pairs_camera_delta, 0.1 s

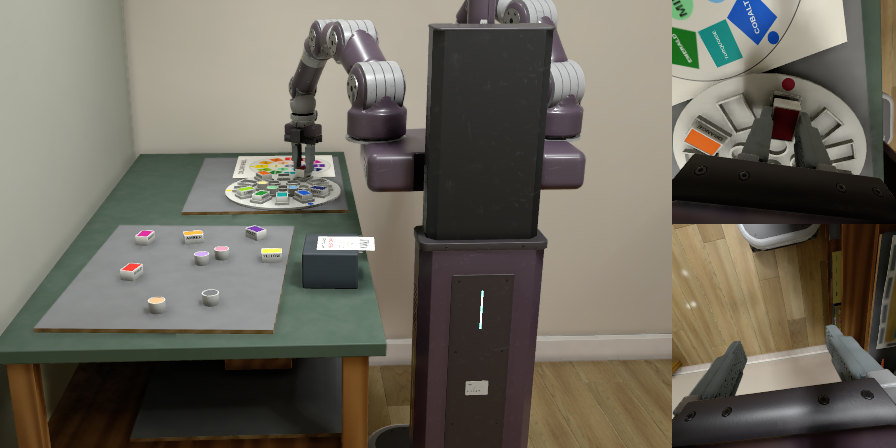R 295 -135 2139, 0 95 32, -100 2 -4, 94. L -91 -160 2277, 0 95 32, 89 15 -43, 28. Base. Camera 637, 0 -95 -32

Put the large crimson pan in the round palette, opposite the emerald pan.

R: position x=+0 y=+0 z=+0 | L: position x=+0 y=+1 z=+1 rotation rx=+0.2 ry=+0.3 rz=-0.1 grip=-5 | base forward=+0 left=+0 turn_left=+0.0
